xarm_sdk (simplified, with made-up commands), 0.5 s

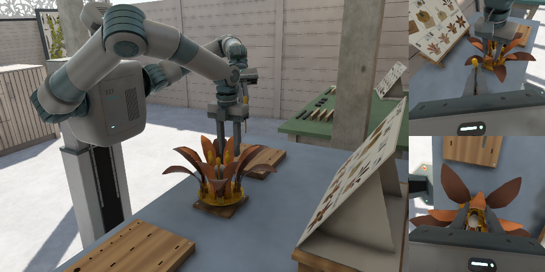R 555 64 167, 0 3 -100, 100 1 0, 45. L 539 210 279, 42 -60 -68, -82 -57 -1, 5. Base. Camera 1031 -770 578, -53 77 -34, 83 55 -5
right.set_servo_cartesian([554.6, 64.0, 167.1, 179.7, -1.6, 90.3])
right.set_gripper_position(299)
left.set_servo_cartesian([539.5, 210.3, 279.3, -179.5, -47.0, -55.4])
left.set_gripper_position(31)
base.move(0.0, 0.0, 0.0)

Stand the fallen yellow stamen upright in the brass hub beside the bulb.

right.set_servo_cartesian([554.6, 64.1, 164.7, 179.3, -2.0, 90.3])
right.set_gripper_position(399)
left.set_servo_cartesian([539.6, 210.3, 279.3, -179.4, -47.0, -55.4])
left.set_gripper_position(0)
base.move(-0.2, 0.0, 0.0)
